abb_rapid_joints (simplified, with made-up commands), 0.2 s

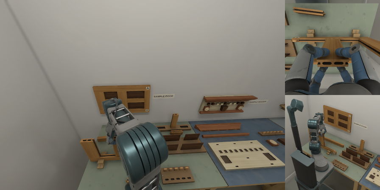R joints -62 34 -4 114 0 70 -17, 402 290 239, 0 0 -100, 70 71 0, 28, tips 0 -23 156, 24 0 156, 0 23 156, -24 0 156. Torso joints 589. Base. Camera 30 159 784, 85 -5 -52, -5 -100 0
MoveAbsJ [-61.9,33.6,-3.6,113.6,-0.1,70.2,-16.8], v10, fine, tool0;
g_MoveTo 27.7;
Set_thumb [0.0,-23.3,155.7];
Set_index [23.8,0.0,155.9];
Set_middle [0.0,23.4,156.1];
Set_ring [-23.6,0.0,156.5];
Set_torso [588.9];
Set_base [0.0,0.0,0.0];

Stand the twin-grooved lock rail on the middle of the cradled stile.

MoveAbsJ [-62.1,33.6,-3.3,115.1,0.0,68.3,-16.8], v50, fine, tool0;
g_MoveTo 13.1;
Set_thumb [0.0,11.8,131.7];
Set_index [-25.3,0.0,113.9];
Set_middle [2.0,-27.6,110.2];
Set_ring [28.3,0.0,108.6];
